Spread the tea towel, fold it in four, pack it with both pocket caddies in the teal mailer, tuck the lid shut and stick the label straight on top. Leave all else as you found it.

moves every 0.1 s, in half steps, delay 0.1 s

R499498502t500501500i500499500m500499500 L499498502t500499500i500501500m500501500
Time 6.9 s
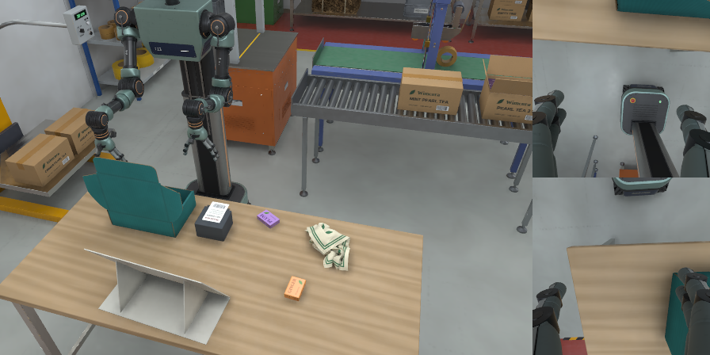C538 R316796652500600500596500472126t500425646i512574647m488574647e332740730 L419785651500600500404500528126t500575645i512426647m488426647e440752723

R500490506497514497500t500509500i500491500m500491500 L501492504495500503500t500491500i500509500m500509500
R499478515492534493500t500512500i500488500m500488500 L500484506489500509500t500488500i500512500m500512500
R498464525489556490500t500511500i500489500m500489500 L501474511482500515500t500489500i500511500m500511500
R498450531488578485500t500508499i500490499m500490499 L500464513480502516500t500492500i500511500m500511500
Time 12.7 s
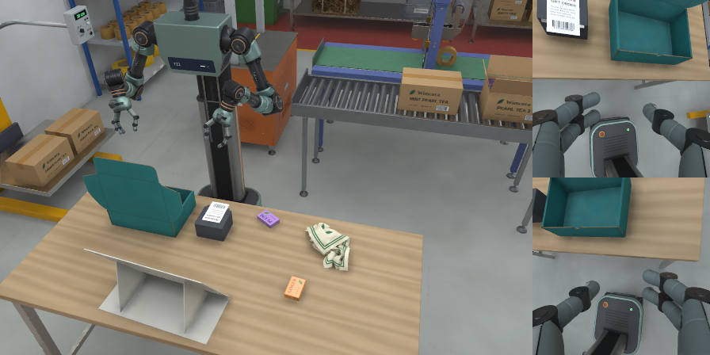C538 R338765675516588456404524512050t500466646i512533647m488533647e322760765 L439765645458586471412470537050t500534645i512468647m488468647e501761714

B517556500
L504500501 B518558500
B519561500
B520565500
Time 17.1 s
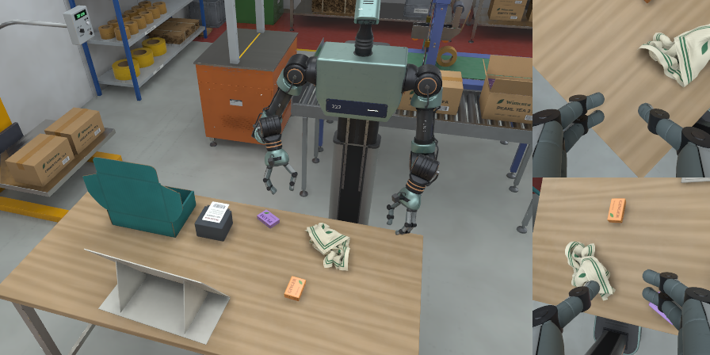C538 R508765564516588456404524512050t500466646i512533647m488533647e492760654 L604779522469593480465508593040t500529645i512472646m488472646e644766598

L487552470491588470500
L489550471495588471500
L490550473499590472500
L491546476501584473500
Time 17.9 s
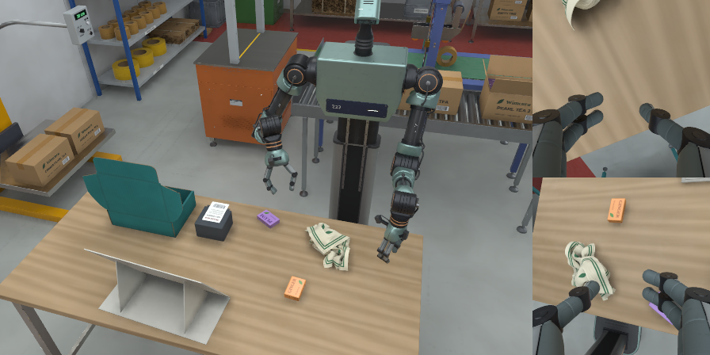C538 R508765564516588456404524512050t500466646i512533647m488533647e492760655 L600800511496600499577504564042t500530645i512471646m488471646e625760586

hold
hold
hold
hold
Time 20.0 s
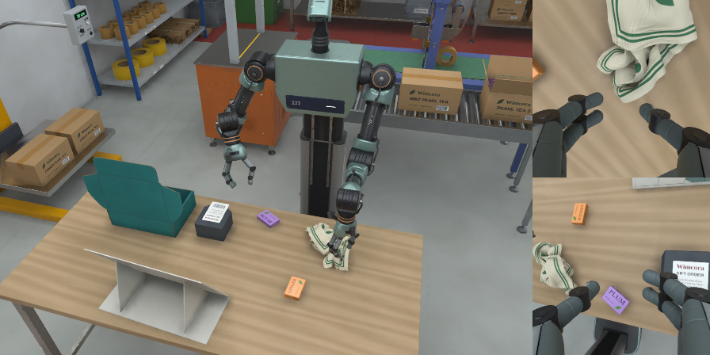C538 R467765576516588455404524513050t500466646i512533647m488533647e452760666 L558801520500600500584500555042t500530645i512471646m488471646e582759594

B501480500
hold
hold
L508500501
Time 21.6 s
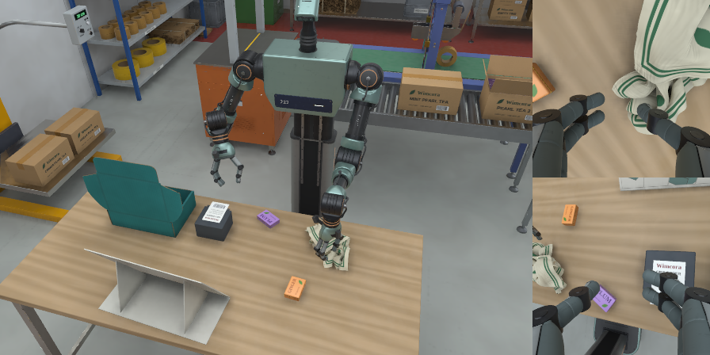C538 R458765578516588455404524513050t500466646i512533647m488533647e443760668 L549810523500600500576500565036t500527645i512473646m488473646e573760598

L499544504497484501500
L501534503498492499500t500504501
L501530503
L502528501i500499500m500499500
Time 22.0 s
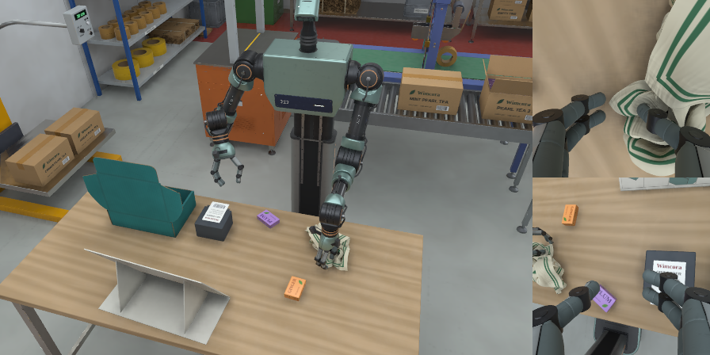C538 R458765578516588455404524513050t500466646i512533647m488533647e443760668 L548821524500600500567500575036t500527646i512474647m488474647e574760599

L501526503
L503524503
hold
Lt500502502
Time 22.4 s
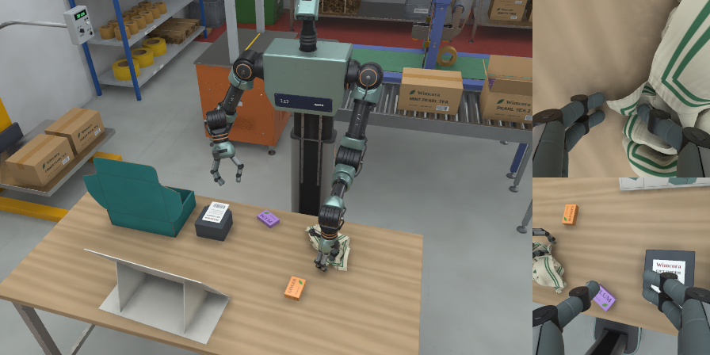C538 R458765579516588455404524513050t500466646i512533647m488533647e443760668 L548824524501600500566499575037t500527644i512473647m488473647e574760598

hold
Lt500501503
Lt500501503
Lt500503502i500504500m500505500
L504524506t500503501i500505500
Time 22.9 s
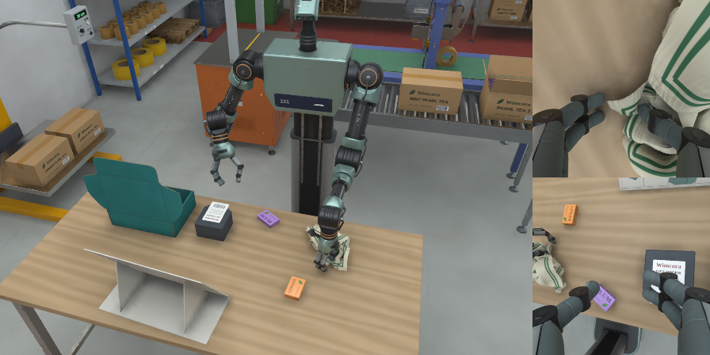C538 R458765578516588455404524513050t500466646i512533647m488533647e443760668 L548823523502600501566498575038t500528645i512473647m488473647e573760597

L506524506i500505500m500505500
L508524507i500505500m500505500
L508524509i500505500m500505500
L509522510i500505500m500505500
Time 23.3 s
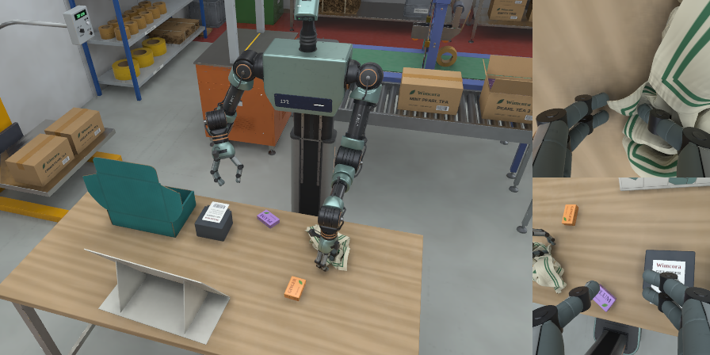C538 R458765578516588455404524513050t500466646i512533647m488533647e443760668 L548824524502600501566499575032t500528644i512478647m488479647e574760598

L509522510i500505500m500505500
L509522510t500504502i500505500m500505500
L509522510i500505500m500505500
L511522510i500505500m500505500
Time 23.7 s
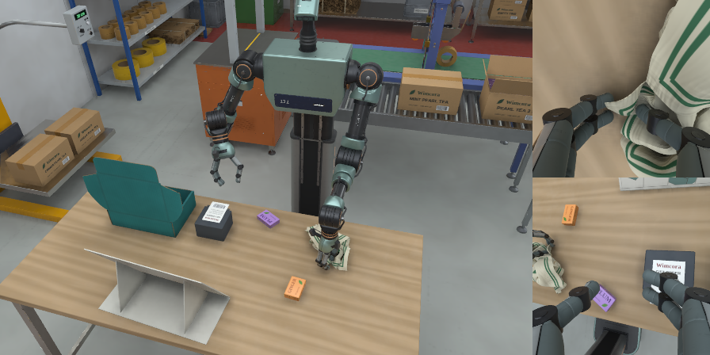C538 R458765578516588455404524513050t500466646i512533647m488533647e443760668 L549824524501600500566499575024t500525643i512484647m488484647e574760599

L511522512i500505500m500505500
L511522512i500505500m500505500
L511522512i500505500m500505500
L513522513i500505500m500505500
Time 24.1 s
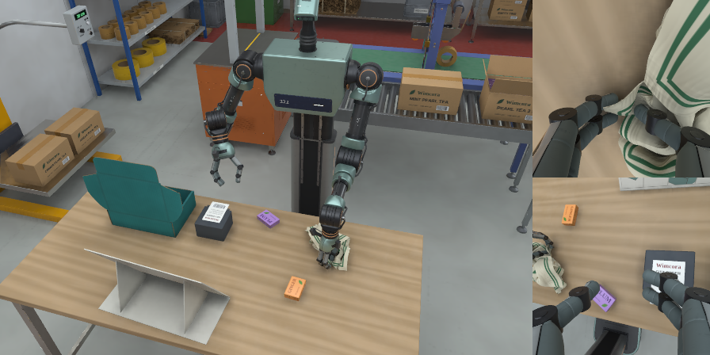C538 R458765578516588455404524513050t500466646i512533647m488533647e443760668 L549824525501600500566500575017t500523643i512489647m488490647e575761600

L513522513i500505500m500505500
Li500505500m500505500
Li500505500m500505500
Li500505500m500505500
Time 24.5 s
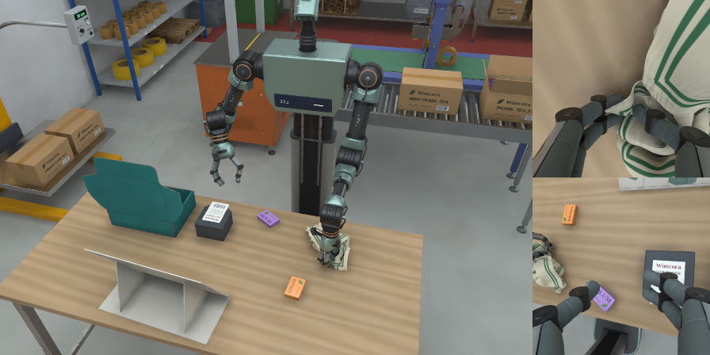C538 R458765578516588455404524513050t500466646i512533647m488533647e443760668 L549824525500600499566500575010t500522643i512494647m488495647e575761600

Lt500503502i500501499m500502499
Lt500498502i500504498m500504498
Lt500494500i500507496m500507496
Lt500494500i500508496m500508496
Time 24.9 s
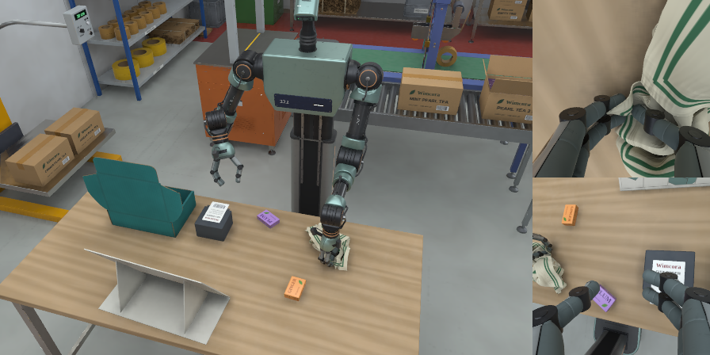C538 R458765578516588455404524513050t500466646i512533647m488533647e443760668 L550824525500600500566500575004t500519642i512497646m488499646e575761601

L505516504i500507497
L503500503m500506498
L503480503
L503458503t500497500i500505498m500505498
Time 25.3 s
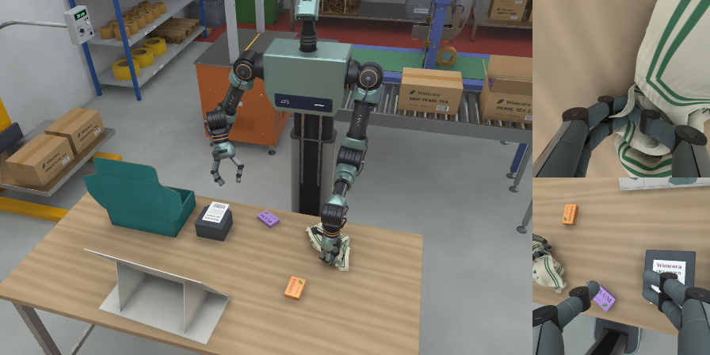C538 R458765578516588455404524513050t500466646i512533647m488533647e443760668 L550824526501600500566499575000t500515642i512502644m488503644e575762601

L503444503t500496500m500504499
L503448505t500496499i500506498
L501458503
L500478500t500495499i500507498
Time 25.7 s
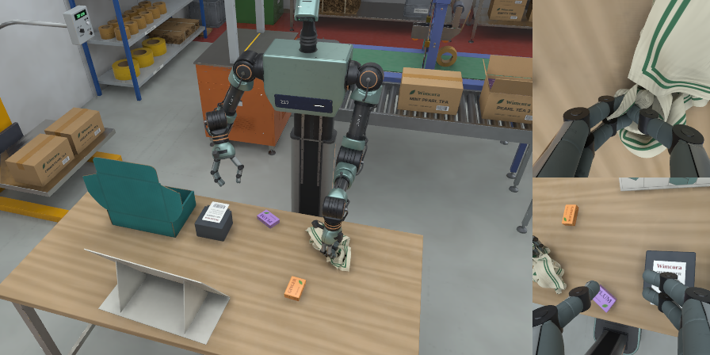C538 R458765578516588455404524513050t500466646i512533647m488533647e443760668 L551814526500600500567500575000t500515643i512502644m488506644e575762602

hold
L502498501
Lt500494498
hold
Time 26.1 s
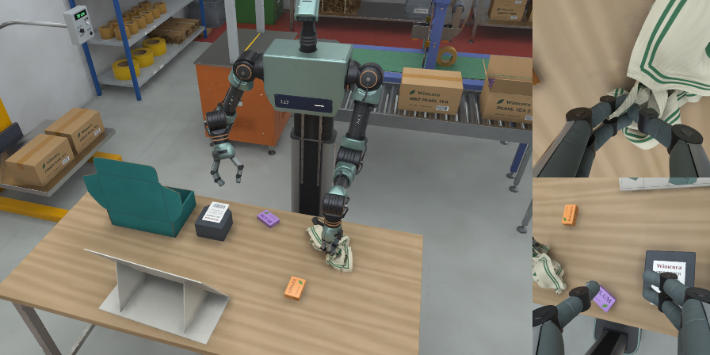C538 R458765578516588456404524513050t500466646i512533647m488533647e443760668 L551812526500600500567500575000t500515644i512503645m488507644e575762602

hold
R497500501 L499474502494500506500
R494504498499500497500 L499446504487502513500
R492506497497500495500 L497416508481502519500
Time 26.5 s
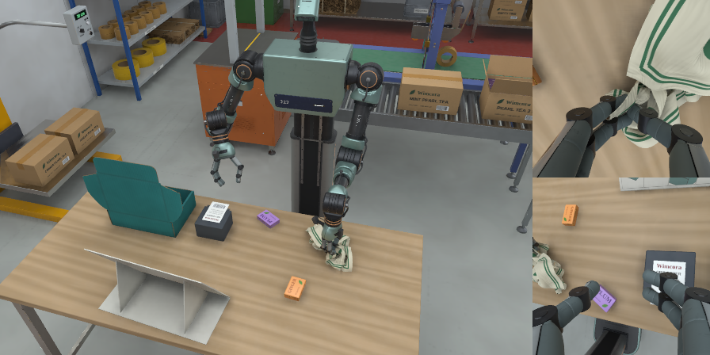C538 R458765578516588455404524513050t500466646i512533647m488533647e442759668 L550810526499600498567502575000t500515644i512503645m488507644e575762602

R490506499497502495500 L495396509477500524500
R488508498497502495500 L495386509475500525500
R489508496497500495500 L496388507475502525500
R489508494497500495500 L496388505476502528500
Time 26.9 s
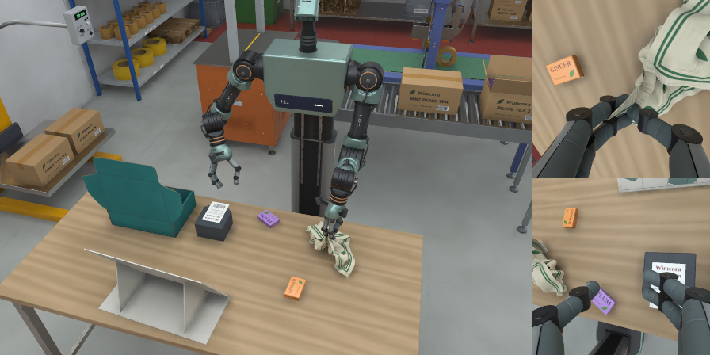C538 R455767577519587454405528514050t500466646i512533647m488533647e436755672 L549789527483597482565525572000t500515644i512503645m488507644e579764608

R489508494497502495500 L496386507476502528500
R489508494497502495500 L494386506474502527500
R489508496497500495500 L491386508476504528500
R489508496496500494500 L489386509482504528500
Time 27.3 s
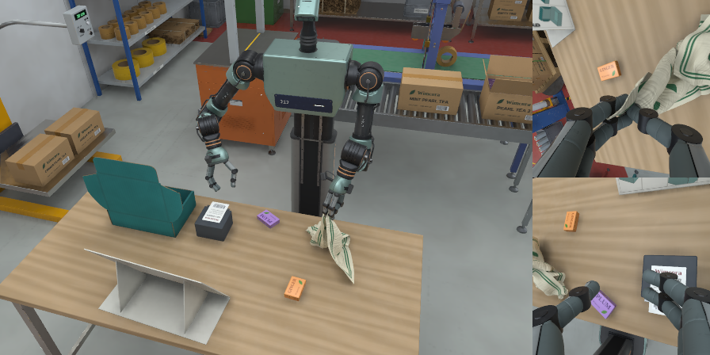C538 R453769575522585453406531514050t500466646i512533647m488533647e430751675 L547764528464586464558551563000t500515644i512503645m488507644e586765607

R489508496 L484386511487506527500
R489508494497502497500 L477388511491508527500
R489506494497502495500 L475390511495508526500
R489508496497500495500 L475390511497508527500
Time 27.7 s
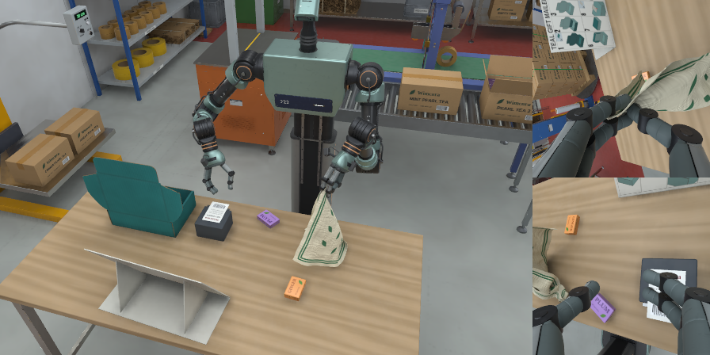C538 R450771573524583450408535514050t500466646i512533647m488533647e426747678 L542737530445572457548569554000t500515644i512503645m488507644e594760592

R488508498497500495500 L475388513495508526500
R490506499497500495500 L474390514495508526500
R489506496497502495500 L472390514497510527500
R487508494497502495500 L468394514497510527500
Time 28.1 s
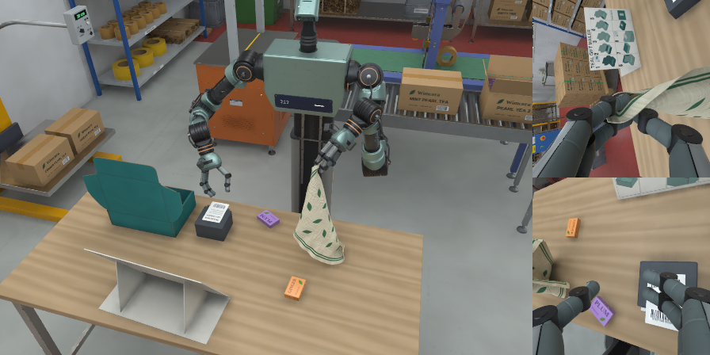C538 R447773572528582449409539513050t500466646i512533647m488533647e423744679 L537715532431560459538578550000t500515644i512503645m488507644e596753581

R485510493497500495500 L458400518499510527500
R479514493496500492500 L437422525507514528500
R475516492495502490500 L415446533516520529500
R473518491493502489500 L408468536520522528500
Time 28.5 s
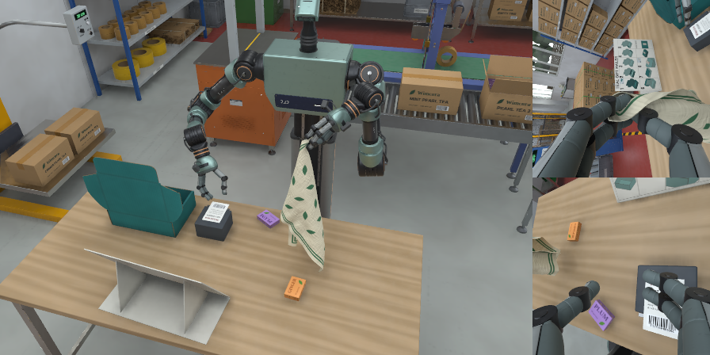C538 R444775570531579447411543513050t500466646i512533647m488533647e422742680 L527695536418546466526583549000t500515644i512503645m488507644e586744571

R476516490495502490500 L415484534520520523500
R485510493496502492500 L436494527515516518500
R493506496497500495500 L460496518511512512500
R498502499499500497500 L484496509
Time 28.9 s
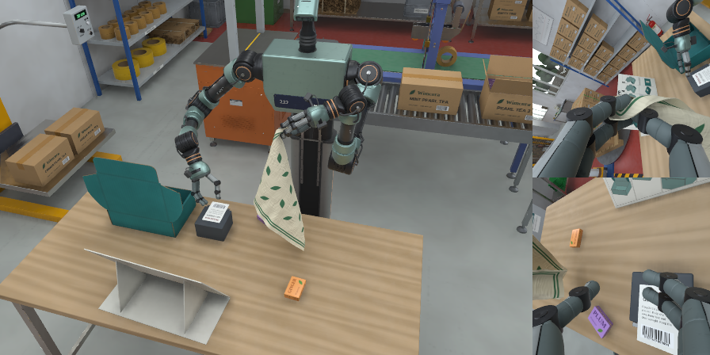C538 R438779568536575444415551513050t500466646i512533647m488533647e421741680 L506690543407533486520580557000t500515644i512503645m488507644e561744580

L499498504501502503500
hold
hold
L504498501
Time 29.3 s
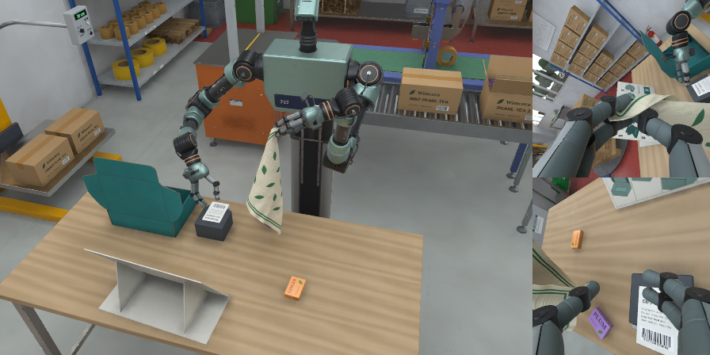C538 R438780567537574444415552512050t500466646i512533647m488533647e421741680 L505690544406532488520579558000t500515644i512503645m488507644e560744581

hold
R504498501
R506498502
hold
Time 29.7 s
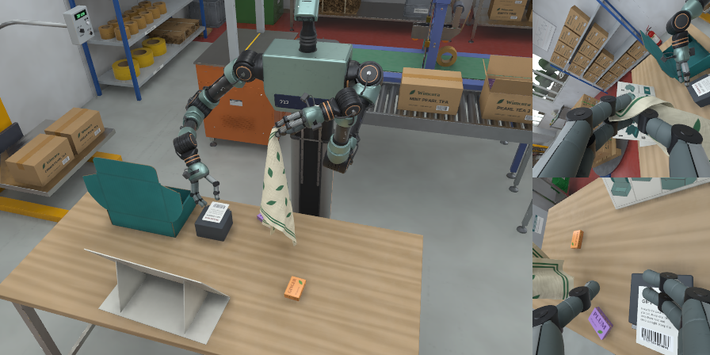C538 R438780568537574444415552512050t500466646i512533647m488533647e421741680 L505690544406532488520579558000t500515644i512503645m488507644e560744581

hold
hold
hold
hold
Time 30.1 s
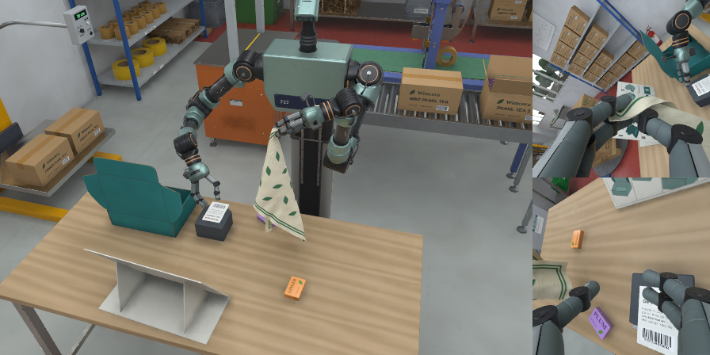C538 R439780568537574444415552512050t500466646i512533647m488533647e421741680 L505690544406532488520579558000t500515644i512503645m488507644e560744581

hold
hold
hold
hold
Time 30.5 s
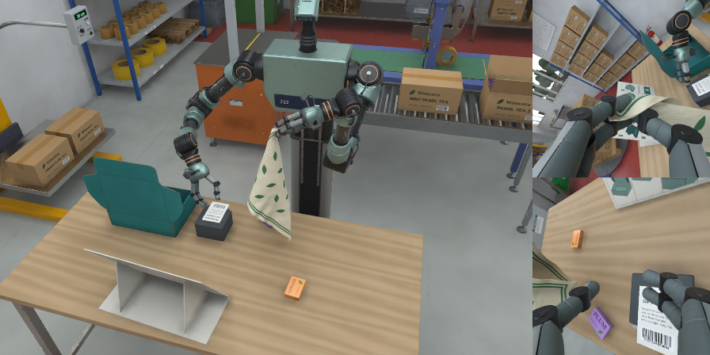C538 R438780568537574444415552512050t500466646i512533647m488533647e421741680 L505690544406532488520579558000t500515644i512503645m488507644e560744581

hold
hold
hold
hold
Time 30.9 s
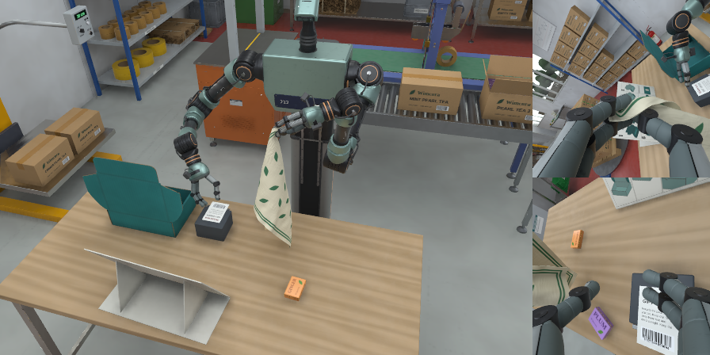C538 R438780568537574444415552512050t500466646i512533647m488533647e421741680 L505690544406532488520579558000t500515644i512503645m488507644e560744581

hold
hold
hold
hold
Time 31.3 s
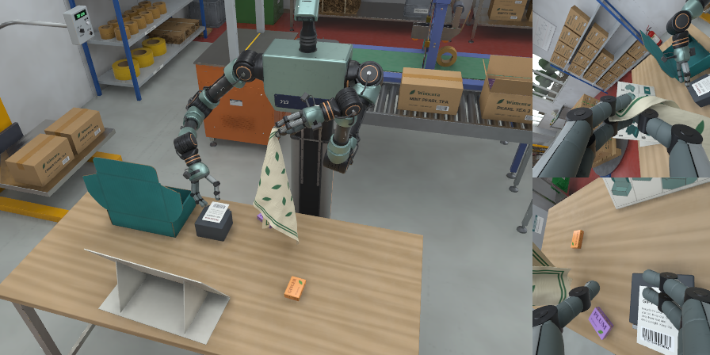C538 R438780568537574444415552512050t500466646i512533647m488533647e421741680 L505690544406532488520579558000t500515644i512503645m488507644e560744581

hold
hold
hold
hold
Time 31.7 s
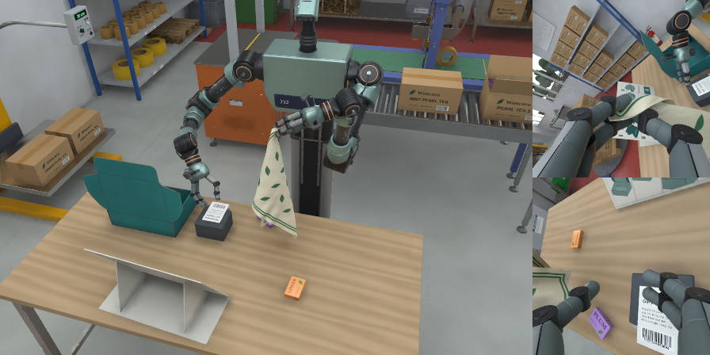C538 R438780568537574444415552512050t500466646i512533647m488533647e421741680 L505690544406532488520579558000t500515644i512503645m488507644e560744581

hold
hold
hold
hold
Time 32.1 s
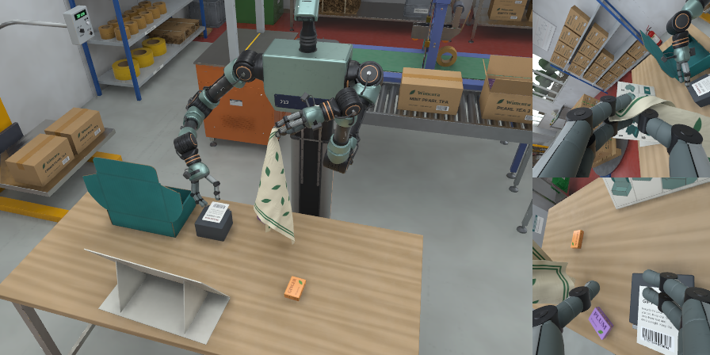C538 R438780568537574444415552512050t500466646i512533647m488533647e421741680 L505690544406532488520579558000t500515644i512503645m488507644e560744581

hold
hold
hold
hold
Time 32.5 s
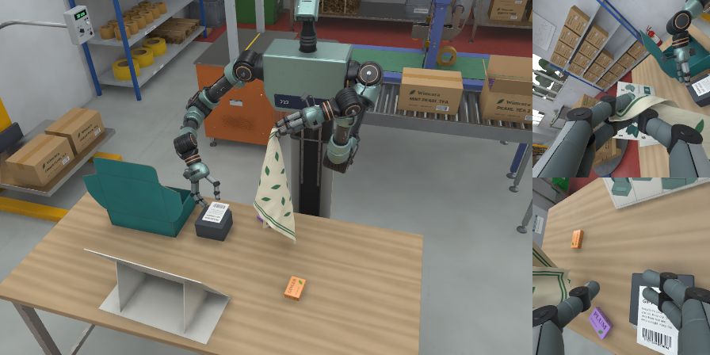C538 R438780568537574444415552512050t500466646i512533647m488533647e421741680 L505690544406532488520579558000t500515644i512503645m488507644e560744581

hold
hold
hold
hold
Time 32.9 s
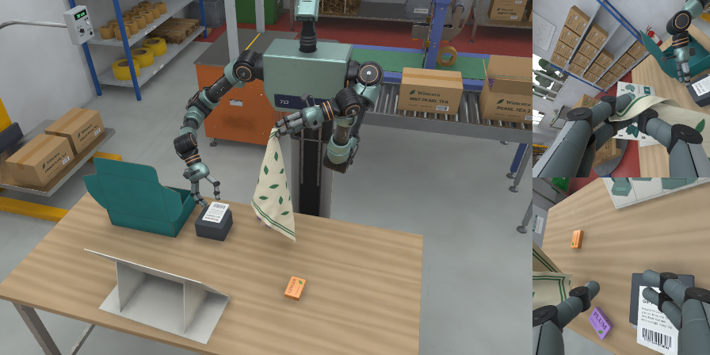C538 R438780568537574444415552512050t500466646i512533647m488533647e421741680 L505690544406532488520579558000t500515644i512503645m488507644e560744581

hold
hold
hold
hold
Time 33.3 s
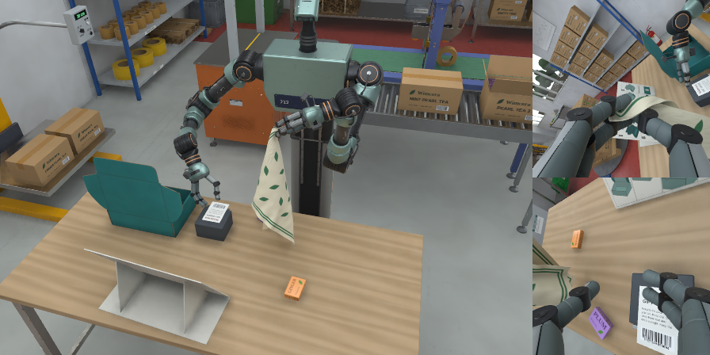C538 R438780568537574444415552512050t500466646i512533647m488533647e421741680 L505690544406532488520579558000t500515644i512503645m488507644e560744581

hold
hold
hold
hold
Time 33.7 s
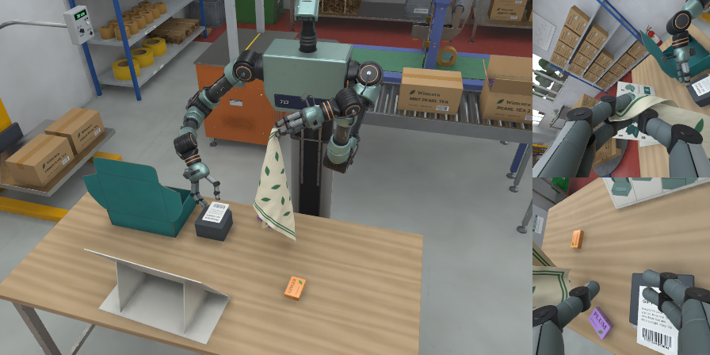C538 R438780568537574444415552512050t500466646i512533647m488533647e421741680 L505690544406532488520579558000t500515644i512503645m488507644e560744581

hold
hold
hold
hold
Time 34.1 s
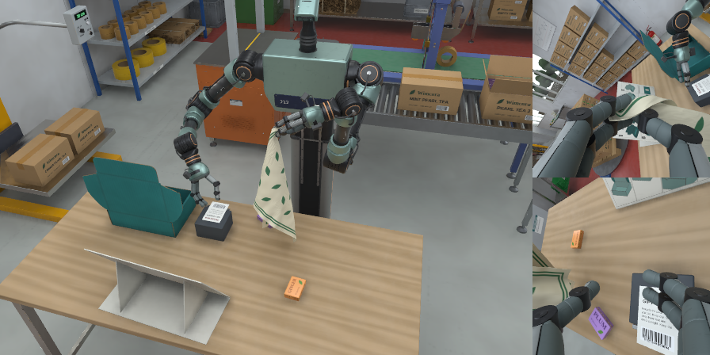C538 R438780568537574444415552512050t500466646i512533647m488533647e421741680 L505690544406532488520579558000t500515644i512503645m488507644e560744581

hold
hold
L501502503
L497524503496510499500
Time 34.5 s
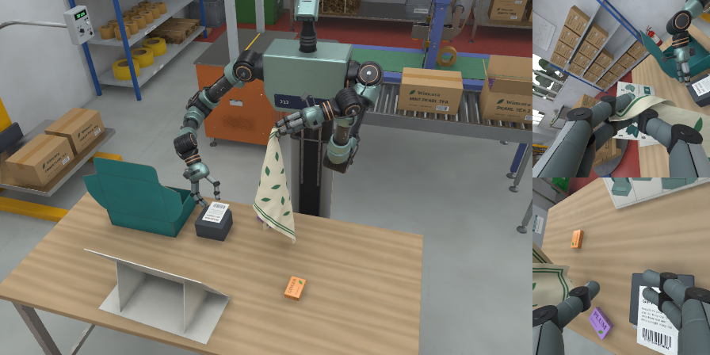C538 R438780568537574444415552512050t500466646i512533647m488533647e421741680 L505690544406532488520579558000t500515644i512503645m488507644e560744581

L495550503492522497500
L519566494491528495500
L549572485492528493500
L577560477492518491500
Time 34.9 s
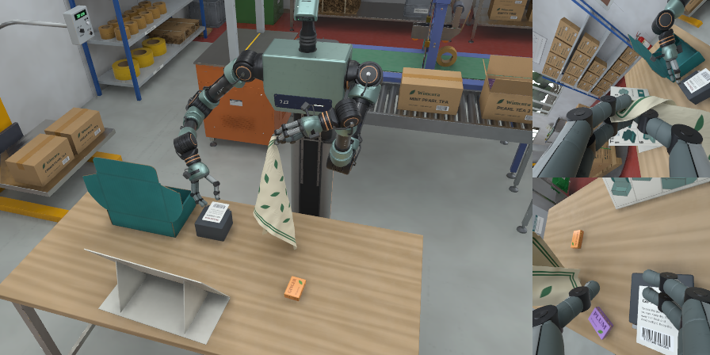C538 R438780568537574444415552512050t500466646i512533647m488533647e421741680 L505699544406534499529581551000t500515644i512503645m488507644e567749582

L591548476493508489500
L592544476494504485500
L590542478494502481500
L586542476491498476500
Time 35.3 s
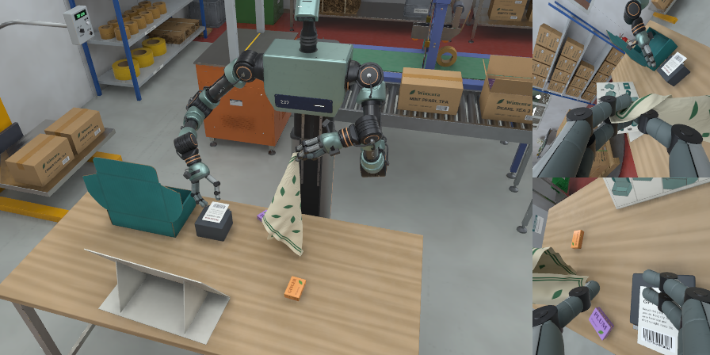C538 R439780567537574444415551512050t500466646i512533647m488533647e421741680 L525713538410544506542580544000t500515644i512503645m488507644e603749578

L587544474490492473500
R502502501502500501500 L589548475489488471500
R507504498503500503500 L587548479489486471500
R508508496510500508500 L587550479491486472500
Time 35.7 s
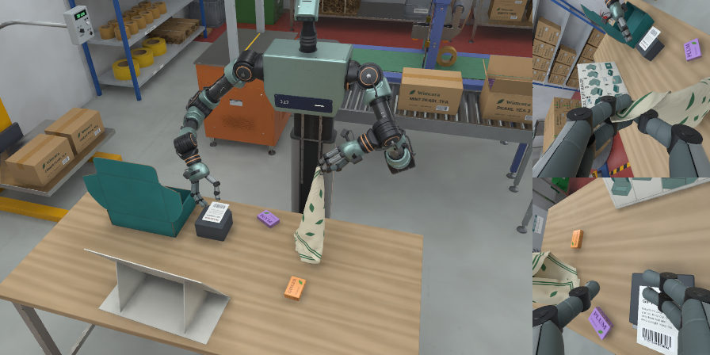C538 R439780567537574444415551513050t500466646i512533647m488533647e421742680 L542722533419559498553574541000t500515644i512503645m488507644e619745579

R510512495515500511500 L583552479494486475500
R511516493517500512500 L584556478494486475500
R511518491517500512500 L582556477494486475500
R511518491517500512500 L581558479494486473500
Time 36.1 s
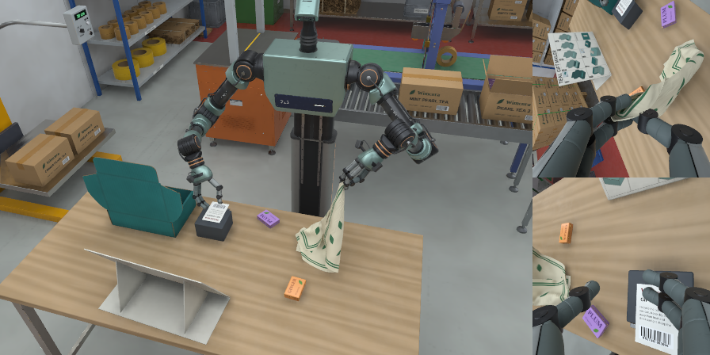C538 R440783566531582451412544517050t500466646i512533647m488533647e429750673 L560734527433573487562565543000t500515644i512503645m488507644e639738586

R511518493517500512500 L577560479496488473500
R508516494516500510500 L574564481498488476500
R506516494514500509500 L572568482498490476500
R508514494514500509500 L569570483498490476500
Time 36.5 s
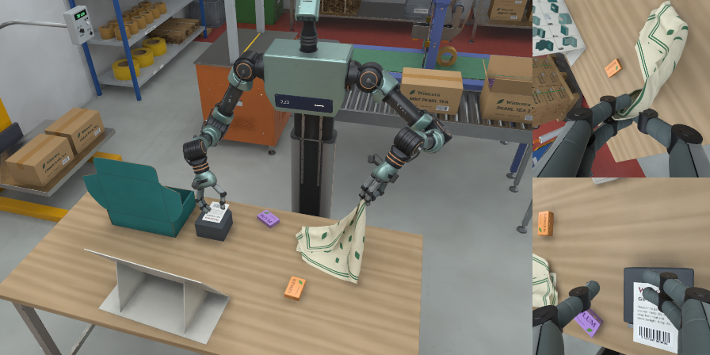C538 R443788564525589462409534522050t500466646i512533647m488533647e440758662 L577748522450584479569554548000t500515644i512503645m488507644e650731593

R508514494514500509500 L567572483498490476500
R508514494514500509500 L567574483497490478500
R508516494514500509500 L567574483496492480500
R508516494513500511500 L567576483496494482500
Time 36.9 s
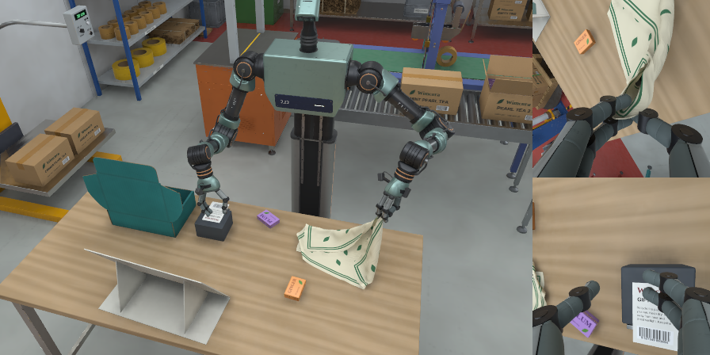C538 R444791563519594472407526525050t500466646i512533647m488533647e449762653 L592764517466590474574543552000t500515644i512503645m488507644e653731598

R509516492513500511500 L565576484493496483500
R511520491517500512500 L559578486492494478500
R511524491523500514500 L555578487494494475500
R512524489523500514500 L549578487494496473500
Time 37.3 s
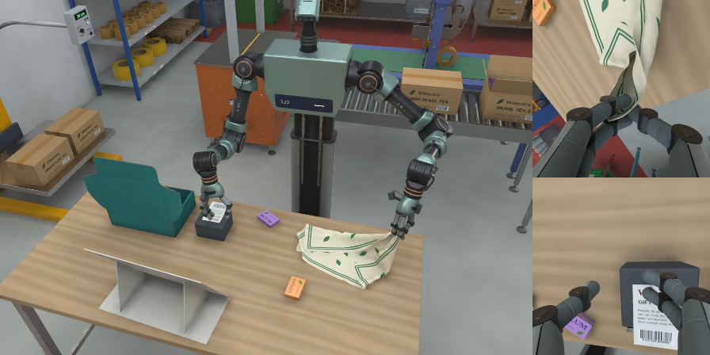C538 R446795561511598482405516527050t500466646i512533647m488533647e459764644 L607781513480593470577534553000t500515644i512503646m488507644e652734603

R512522489521500513500 L542574487494496473500
R509518492515500511500 L532556492496496480500
R507512498510500508500 L522536497496496486500
R502504501504500506500 L511516499
